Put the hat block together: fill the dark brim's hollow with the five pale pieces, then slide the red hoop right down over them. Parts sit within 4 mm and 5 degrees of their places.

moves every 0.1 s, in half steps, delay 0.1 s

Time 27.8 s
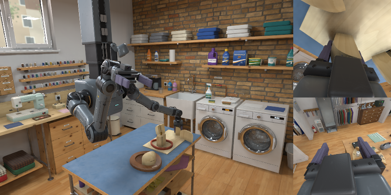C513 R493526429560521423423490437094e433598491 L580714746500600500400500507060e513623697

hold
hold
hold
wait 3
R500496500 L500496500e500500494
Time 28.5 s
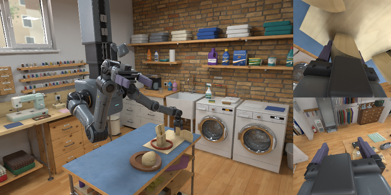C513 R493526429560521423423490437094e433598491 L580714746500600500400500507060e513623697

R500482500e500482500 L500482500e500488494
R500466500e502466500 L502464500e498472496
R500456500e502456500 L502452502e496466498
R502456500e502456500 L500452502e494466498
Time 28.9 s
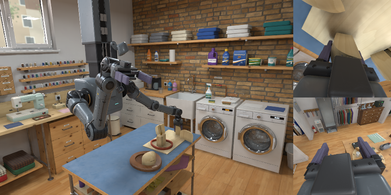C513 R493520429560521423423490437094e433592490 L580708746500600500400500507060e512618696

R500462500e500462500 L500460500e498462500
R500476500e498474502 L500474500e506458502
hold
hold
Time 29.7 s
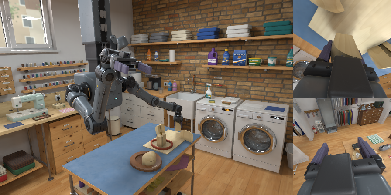C513 R493514429560521423423490437094e433586491 L579701746500600500400500507060e513611696

L501436490500494498500
L494428475500486498500
L491428455502474496500
L487440431502460494500
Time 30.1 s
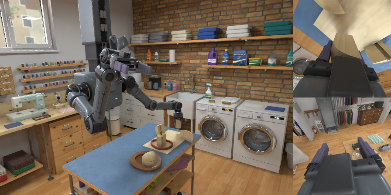C513 R493514429560521423423490437094e433586491 L579688743502600501400502498060e504625687

L485462411501448492500
L483482400499442490500
L482494396499440488500
L480498396497438490500
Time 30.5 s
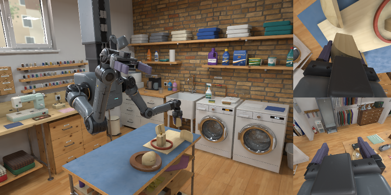C513 R493514429560521423423490437094e433586491 L575681723509600504409510460060e492637671

L478500398495438490500
L473500402493440489500
L469500403491440489500
L465500405491440491500
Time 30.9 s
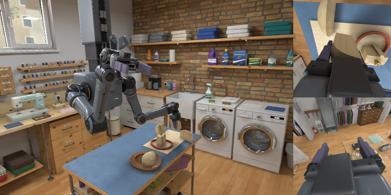C513 R493514429560521423423490437094e433586491 L569681701515599506438514423060e478643661

L463500409488440493500
L458500413486440495500
L456500413486440495500
L452500414486440497500
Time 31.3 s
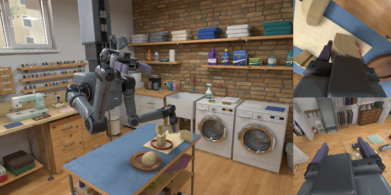C513 R493514429560521423423490437094e433586491 L560681681518598505480509402060e463645661

L448500418484440499500
L446500420484440499500
L442500421484438501500e452492528
L437500425484438503500e457488537
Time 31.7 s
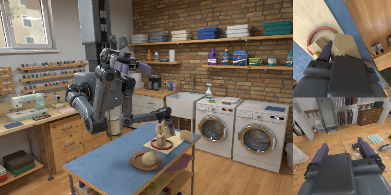C513 R493514429560521423423490437094e433586491 L548681663519598503527498404060e452643668

L433500427486440503500e466484550
L431500431486440503500e478482558
L429500435486440505500
L425500436487440507500
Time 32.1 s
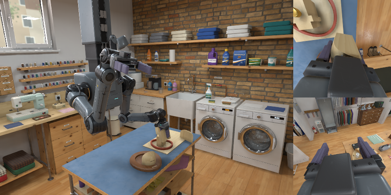C513 R493514429560521423423490437094e433586491 L533681648516599500567489427060e447639681

L420500438489440509500
L418500440489440509500
L414500443491438509500
L410500445493438510500
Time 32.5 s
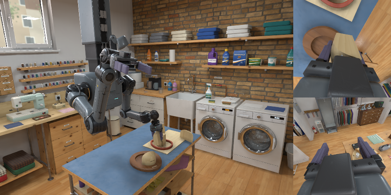C513 R493514429560521423423490437094e433586491 L515681634511599498593489466060e451633695

L408500449495440510500
L405502451495440510500
L405506453497440510500e571486519
L411518457499444508500e564496499
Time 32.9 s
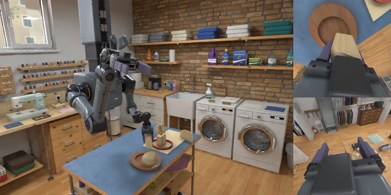C513 R493514429560521423423490437094e433586491 L494681623505600498599495512060e466628703

L422536464501450508500e529508484
L436554471502460506500
R500500500 L455568481500472504500
L477572488500484502500
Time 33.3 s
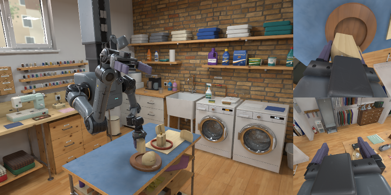C513 R493514429560521423423490437094e433586491 L478691616500600500589500545060e464632698

L488572493500494500500
L498556500
L500526504
L504504504500500498500
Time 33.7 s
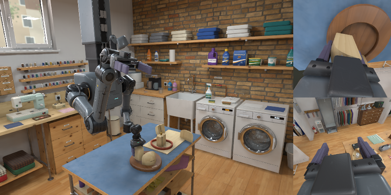C513 R493513429560521423423490437094e433586491 L475704615499600500587501550060e444634691

L504498502
hold
L508506495
L525518490
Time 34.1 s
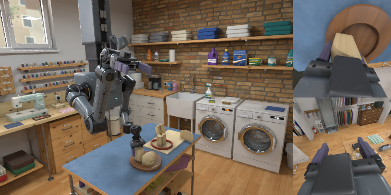C513 R493514429560521423423490437094e433586491 L476704615500600500587500550060e444634690

L525522488
L513522493
L506520500
L502520500
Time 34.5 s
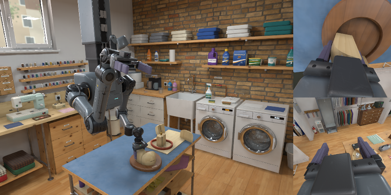C513 R493513429560521423423490437094e433586491 L480709613500600500587500550060e436636682

L500516500
hold
hold
L500502502500500500514
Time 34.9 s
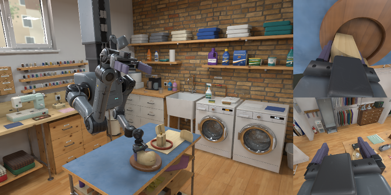C513 R493514429560521423423490437094e433586491 L480712613500600500587500550060e433635680

L498502504500502500513
hold
L498502502500500500500
hold
hold
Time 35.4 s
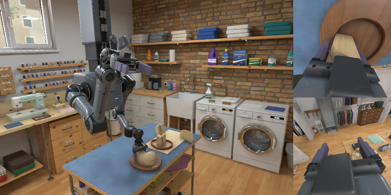C513 R493514429560521423423490437094e433586491 L480712614500600500587500549073e432635680

hold
hold
L502454498
L502408498
L506394504498500500500e682488584
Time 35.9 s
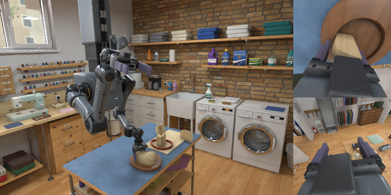C513 R493513428560521423423490437094e433586491 L480705613500600500587500549073e449636689

L505400508498500500500e648472561
L520420528500496500500
L546444552500492498500
L563468565498492498500
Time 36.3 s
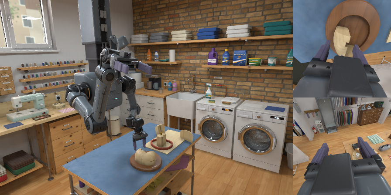C513 R494513429560521423423490437094e433586491 L484686617502600499586499551073e470629701

L571488571500490498512
L573498574502488496500e422502498
L574500578502488494500e407508481
L570502583502488494500e414512466
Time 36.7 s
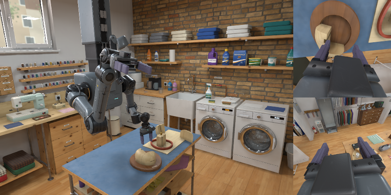C513 R494513429560521423423490437094e433586491 L500683632504600498582498558075e452630701

L568502585502484494500e429516453
L566500589502482494500e442520444
L561500593503480492500e462522441
L555500594503478492500e473524432
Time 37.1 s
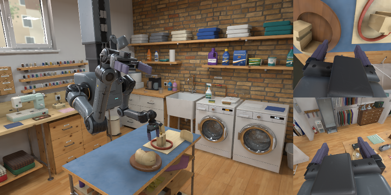C513 R493514429560521423423490437094e433586491 L515683651508600499574495567085e439634688

L551500596503474492500
L545502598501472492500e501526428
L543500601501470490500e514526425
L533502601501468492500e530522442
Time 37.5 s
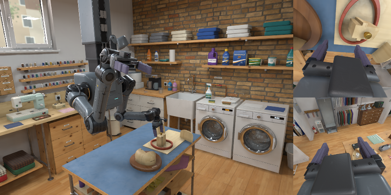C513 R494514429560521423423490437094e433586491 L526683672513599501559491580085e439640672

L528500602498466494500
L524500606498464494500e551516464
L518500606498462494500e555514466
L510502603496460494500e559510482
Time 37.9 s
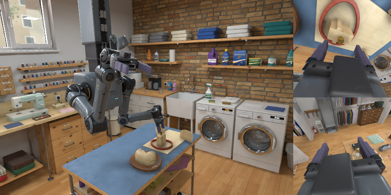C513 R494514429560521423423490437094e433586491 L532683695518598504535490593085e449643664

L508500607494458496500e564506501
L504498609494456496500
L496498606492454495500e564500509
L490500604492454495500
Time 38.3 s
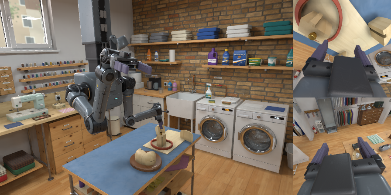C513 R494514429560521423423490437094e433586491 L533683718520598505503495600085e464644664

L486502603492454495500
L484500603490454497500
L482502601488452497500
L479510597486454501500
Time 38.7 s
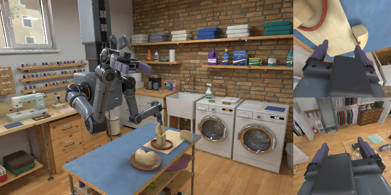C513 R494513429560521423423490437094e433586491 L530683741521598504469503595085e477641673

L480522585482460505500
L483538563477470510500
L487548539475482514500
L493532518483492509500
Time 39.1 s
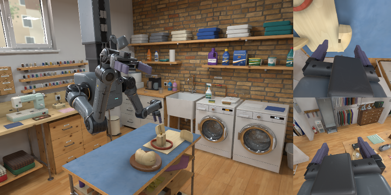C513 R494514429560521423423490437094e433586491 L526689757516598493444515582085e489632688

L498510504496498504500
hold
hold
L506536498
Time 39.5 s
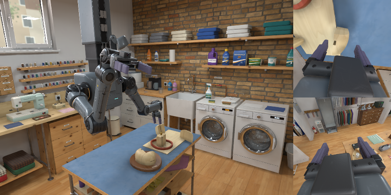C513 R493513429560521423423490437094e433586491 L526692758513599489442517580085e490631689

L511572493
L513582487
L509576491502500500460
L508560495502500500460
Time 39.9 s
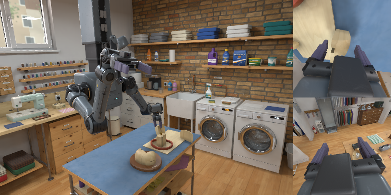C513 R494513429560521423423490437094e433586491 L528707757513598488442517580085e499628686

L506546494502500500460
L504524498
L502508500500500500460
L500502502500500500460
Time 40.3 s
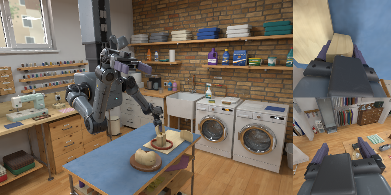C513 R493513429560521423423490437094e433586491 L529715756513599489442517580060e500627687

L500502500500500500490
L498502500500500500490
L498502500500500500490
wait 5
L500464502506498496500
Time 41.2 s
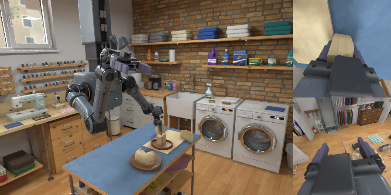C513 R494513429560521423423490437094e433586491 L529715756513599489442517580059e500627687

L500426504513498493500
L504410502515500491500
L506410502513500491500e470526470
L504410498513500491500e457528479
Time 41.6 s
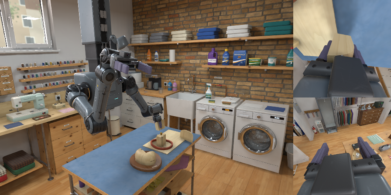C513 R494513429560521423423490437094e433586491 L529697757519598499442512580059e496633679

L505412488515500491500e447528484
L509418467513502493500e429534481
L510430443512506495500e411534477
L510456419508510499500e414530466
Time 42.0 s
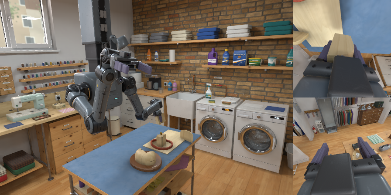C513 R494513429560521423423490437094e433586491 L530679750524597510444506582059e481640674

L511478401504514500500e419526458
L510492392504516502500e423518462
L506498392504518504500e424512474
L502498392504522504500e423504484
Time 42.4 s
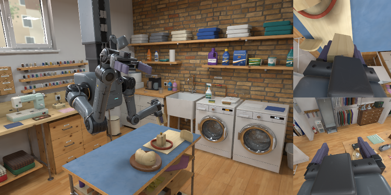C513 R493513429560521423423490437094e433586491 L532677727523597511454501589059e463644667

L498498392504524504500
L496500391504526506500
L492500391504530506500
L486498393502536506500
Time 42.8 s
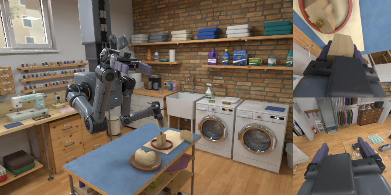C513 R493513429560521423423490437094e433586491 L530677704521597510472496596059e446642668

L482498392501538508500
L480498392503540508500
L476500394503544508500
L472500396501548508500
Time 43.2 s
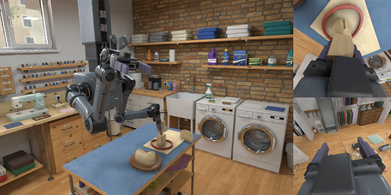C513 R493514429560521423423490437094e433586491 L525677681517598508503492600059e434638675

L470498395501552508500
L466498395501554510500
L460498397501556512500
L455498400501558512500
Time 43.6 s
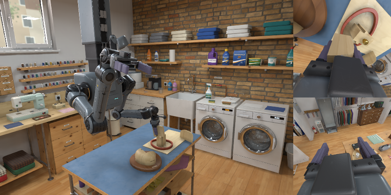C513 R493514429560521423423490437094e433586491 L518677658512599504542491590059e432633686

L453500404501560514500
L455510410499558514500
L458524419497554512500
L465546433497544510500
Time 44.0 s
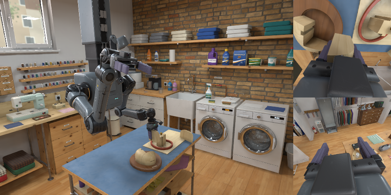C513 R494513429560521423423490437094e433586491 L508680639504600501577496564059e437632691

L473562452497532508500
L484568471498520504500
L491570483498510502500
L496570494500504500500
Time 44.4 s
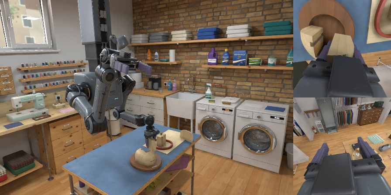C513 R493514429560521423423490437094e433586491 L504695632499600500587500550059e432635681

L500562498
L502536500
hold
L500498502
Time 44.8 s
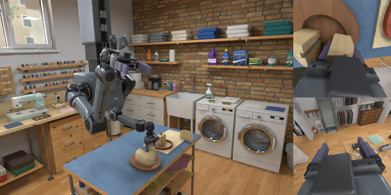C513 R493513429560521423423490437094e433586491 L503704631500600500587500550059e428636673

L500498502
L500502498
L499512486
L498522474
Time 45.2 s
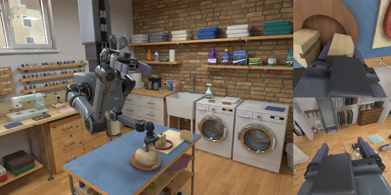C513 R494514429560521423423490437094e433586491 L503705630500600500587500550059e428636673

L498524478
L501520490
L500518498
L500518500
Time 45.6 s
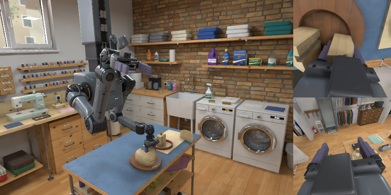C513 R493513429560521423423490437094e433586491 L503710627500600500587500550059e428637669

L502512502500500498500
hold
hold
L500502502500502500514
L500500502500502500513
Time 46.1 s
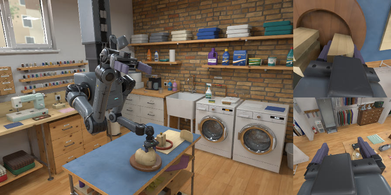C513 R493514429560521423423490437094e433586491 L503712627500600500587499550059e427637667

hold
hold
hold
hold
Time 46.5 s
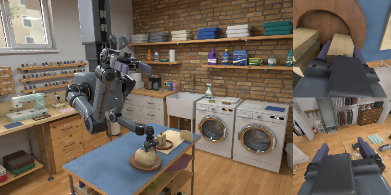C513 R494514429560521423423490437094e433586491 L503712628500600500587499549072e427637667

hold
hold
L502454500
L502408500
